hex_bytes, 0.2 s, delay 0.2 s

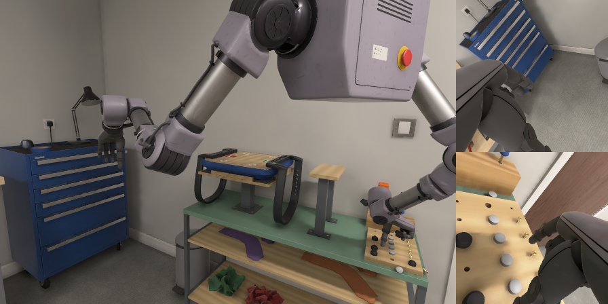R 661 494 896, 6 100 4, 97 -7 23, 64, tips 15 -8 124, 25 99 126, 5 43 74, -11 40 66, -27 38 59. L -395 197 881, 0 100 0, 51 0 -86, 96, tips 15 12 123, 26 -105 124, 5 -106 125, -16 -106 122, -40 -102 103. Base. Camera 1263, 0 17 99, 100 -2 0

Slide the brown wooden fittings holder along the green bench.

74F8DF7F781982F64294480185A8027F77A3801800800800800800800800800800800800800800800800000800800800800800800800800800800800800800800800800800800
